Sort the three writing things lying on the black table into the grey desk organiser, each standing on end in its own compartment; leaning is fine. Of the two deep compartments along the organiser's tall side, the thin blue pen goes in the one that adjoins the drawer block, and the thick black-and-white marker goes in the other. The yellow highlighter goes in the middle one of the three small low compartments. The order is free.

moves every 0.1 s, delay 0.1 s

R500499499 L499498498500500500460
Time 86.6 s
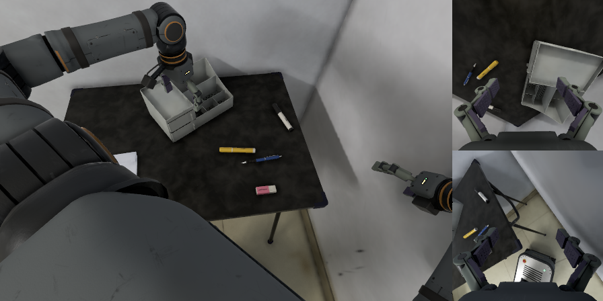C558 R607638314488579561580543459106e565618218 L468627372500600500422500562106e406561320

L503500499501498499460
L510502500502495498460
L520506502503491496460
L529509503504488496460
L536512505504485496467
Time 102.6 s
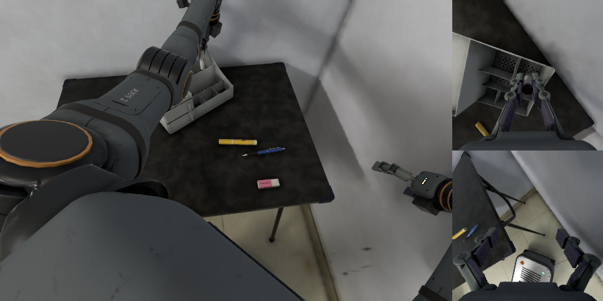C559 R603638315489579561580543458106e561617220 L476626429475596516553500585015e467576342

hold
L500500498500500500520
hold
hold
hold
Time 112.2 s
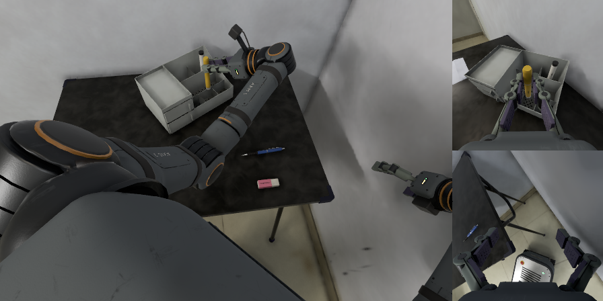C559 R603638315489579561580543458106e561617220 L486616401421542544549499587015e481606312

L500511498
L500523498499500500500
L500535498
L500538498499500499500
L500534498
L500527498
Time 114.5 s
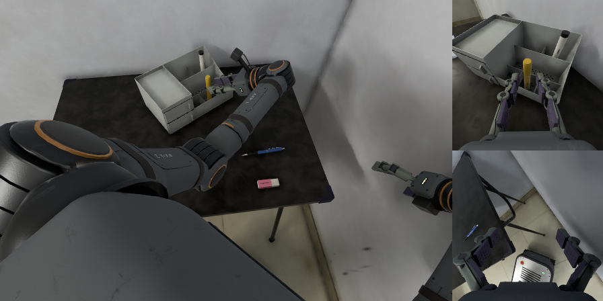C559 R603638315489579561580543458106e561617220 L491633397425553540545496589034e482606311

L513507476499494476500
L512507477499495476500
L512507476499495475500
L512507475499495476506
L513506474499494476500
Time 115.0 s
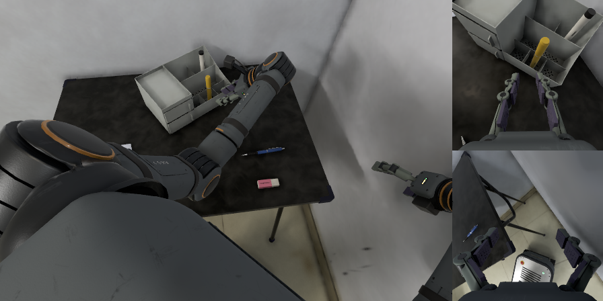C559 R603638315489579561580543458106e561617220 L496636389444575534535484592034e478610307

L513506473499494476500
L513506472499494476500
L513506471499494476500
L513505470498493476500
L512504469497493476500
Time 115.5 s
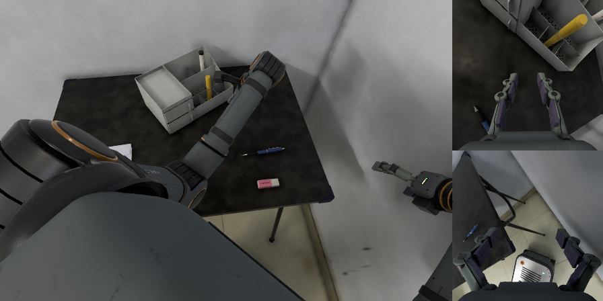C559 R603638315489579561580543458106e561617220 L502639378469590530521476595040e471615301

L512504469496493476500
L512504469495493476500
L512504469495493476500
L512503469494494476500
L511503469493494476500
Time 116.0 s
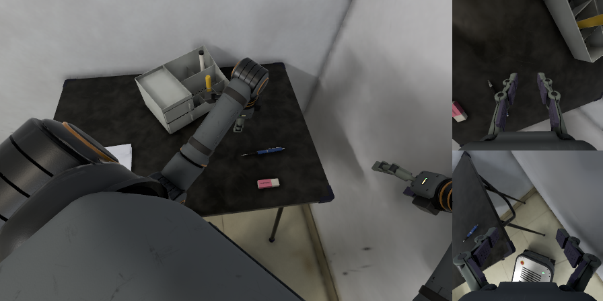C559 R603638315489579561580543458106e561617220 L507641365500597524502476597040e456619296

L511503469492495476500
L510504469491494477500
L510505470490494478500
L510505473490494480500
L508505477491495483500
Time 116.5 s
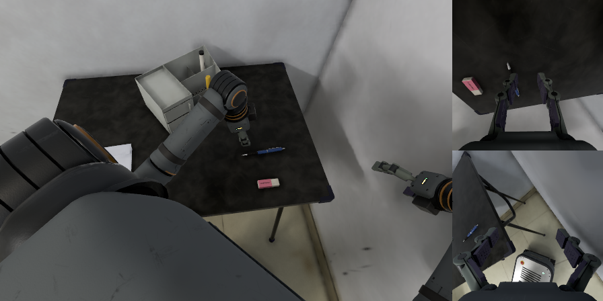C559 R603638315489579561580543458106e561617220 L511643353528595514489488599040e437617294

L507504482493496487500
L505503487495497491500
L503502491496498494500
L502501494
L501500496
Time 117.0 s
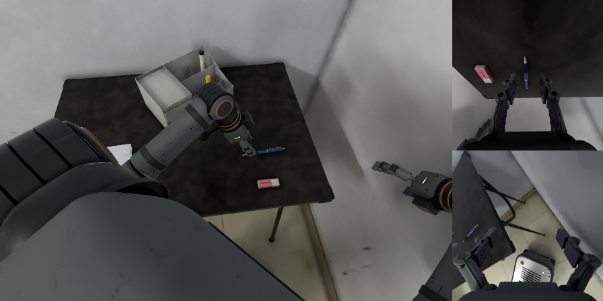C558 R608638316488579561580543459106e567617221 L518645347541591509482499598040e435615291

hold
hold
hold
L501508499
L503517499
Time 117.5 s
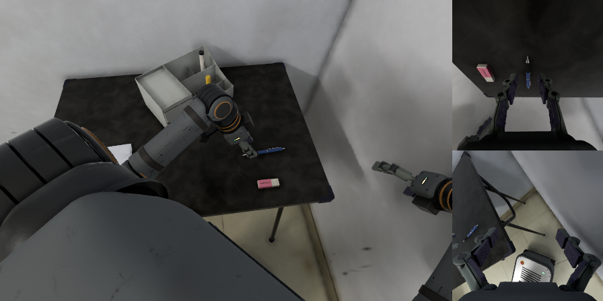C559 R603638316489579561580543458106e561617220 L514645347542591507483500599040e430615292

L504522499
L504521500
L503516500
L501511500
hold
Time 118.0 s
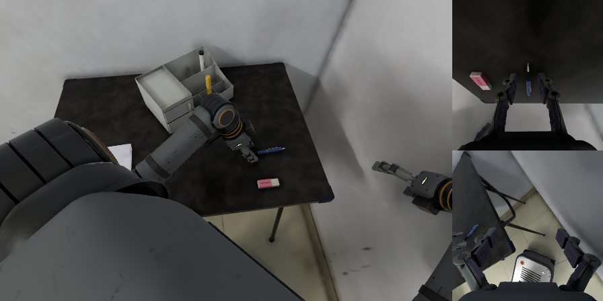C559 R603638316489579561580543458106e561617220 L516653347542591507483500599040e434617288

hold
hold
L500499499500500500460
hold
hold
hold
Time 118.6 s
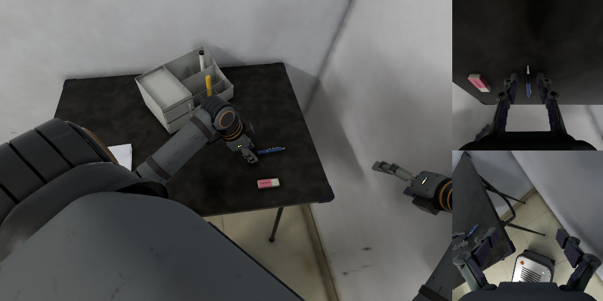C559 R603638316489579561580543458106e561617220 L516654347542591507483500599032e434617288

hold
hold
hold
hold
hold
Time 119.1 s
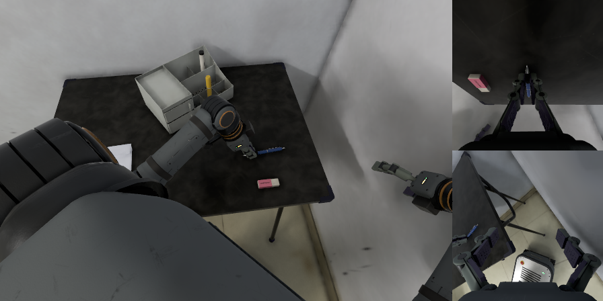C559 R603638316489579561580543458106e561617220 L516654347542591507483500599008e434617288

hold
L500491507501502502500
L500482515502504505500
L498470528505507509500
L494463536508510514500
L489460541511512517500
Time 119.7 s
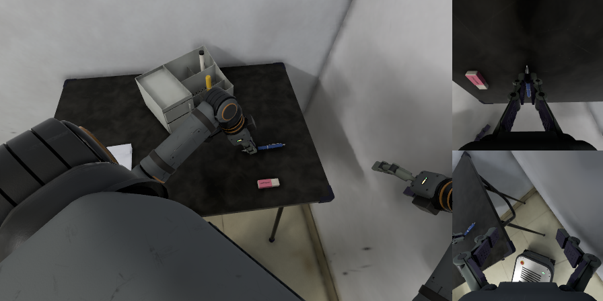C558 R608638317488579561580543459106e567617221 L520650351538592508485498599008e442617291

L484461541513513519500
L480463541514512520500
L478466540515512520500
L476469540515511520500
L475472541515510521500
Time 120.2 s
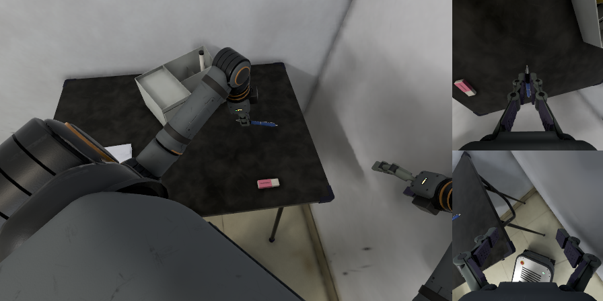C559 R603638315489579561580543458106e561617220 L509634369516597520508478597008e449614307

L475473542514510522500
L474475543513509523500
L475475544512509523500
L476475544511509524500
L477475543509509525500
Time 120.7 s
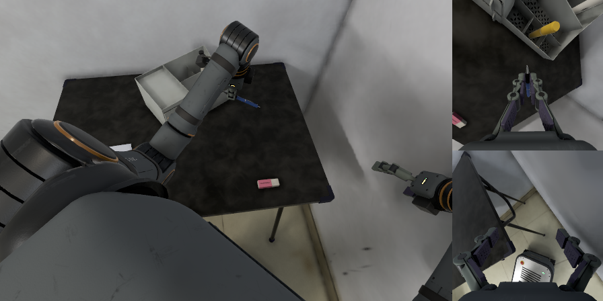C559 R603638315489579561580543458106e561617220 L501625384494594535527468591008e455611313

L477474541508508526500
L477473538507508526500
L477473535506508526500
L476473532505508526500
L475474528505508526500
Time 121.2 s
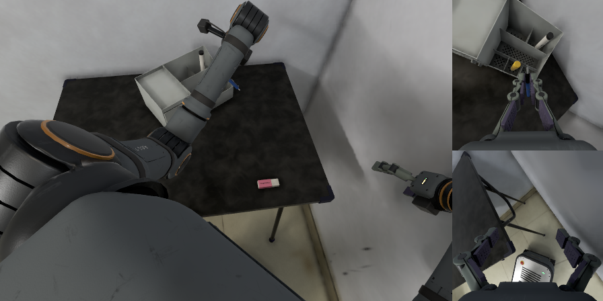C559 R603638315489579561580543458106e561617220 L492615401469583546547471583008e464606319

L473476525505508526500
L472477522506508526500
L471480518506508526500
L470481515506508526500
L470483512506509526500
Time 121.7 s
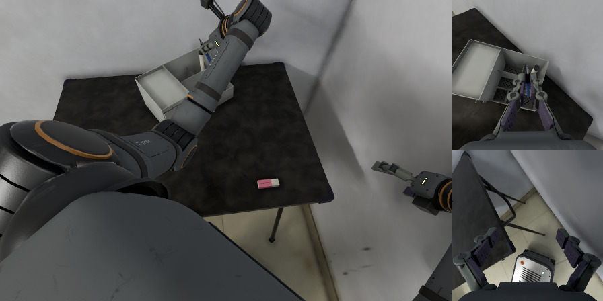C559 R603638315489579561580543458106e561617220 L482606411449566556563485576008e466604321

L472485510506509525500
L476487508506508523500
L481490505505507519500
L487492503503505515500
L491494501502503511500
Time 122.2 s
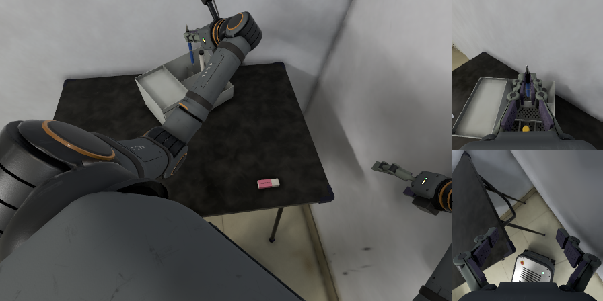C559 R603638315489579561580543458106e561617220 L472601416438542566574501568008e461607318

L495496500
L497498499501501504500
L498498499
hold
hold
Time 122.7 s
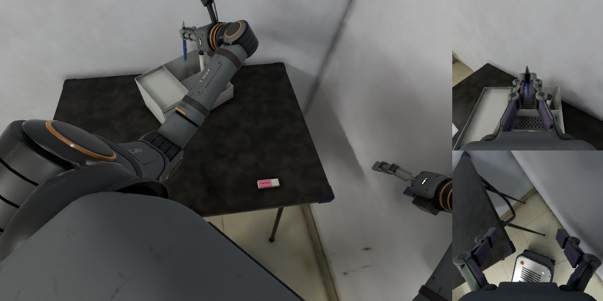C559 R603638315489579561580543458106e561617220 L469600417436534569575508565008e458608317

hold
L500513498
L500529498
L501548498
L502559498
